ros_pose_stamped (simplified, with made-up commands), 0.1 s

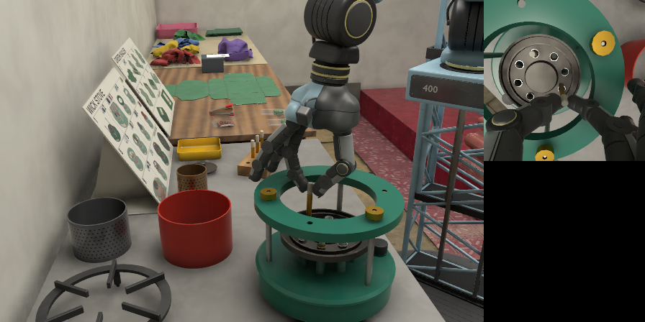R 687 -41 184, 11 -7 -99, 18 -98 9, 6, tips 0 -16 175, 30 94 176, 0 13 178, -30 95 176. Base. Camera 1301 381 540, -66 -64 -39, -68 73 -3
pose: {position: {x: 0.6868, y: -0.0413, z: 0.1840}, orientation: {x: 0.993, y: 0.094, z: 0.052, w: 0.040}}
gripper: {position: 0.0055}
thumb: {thumb_x: 0.0000, thumb_y: -0.0158, thumb_z: 0.1752}
index: {index_x: 0.0303, index_y: 0.0944, index_z: 0.1763}
middle: {middle_x: 0.0000, middle_y: 0.0130, middle_z: 0.1779}
ring: {ring_x: -0.0303, ring_y: 0.0946, ring_z: 0.1762}
base: {forward: 0.0000, left: 0.0000, turn_left: 0.000}

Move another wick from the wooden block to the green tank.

pose: {position: {x: 0.6866, y: -0.0417, z: 0.1816}, orientation: {x: 0.993, y: 0.094, z: 0.052, w: 0.040}}
gripper: {position: 0.0058}
thumb: {thumb_x: 0.0000, thumb_y: -0.0162, thumb_z: 0.1751}
index: {index_x: 0.0303, index_y: 0.0943, index_z: 0.1767}
middle: {middle_x: 0.0000, middle_y: 0.0130, middle_z: 0.1775}
ring: {ring_x: -0.0303, ring_y: 0.0943, ring_z: 0.1764}
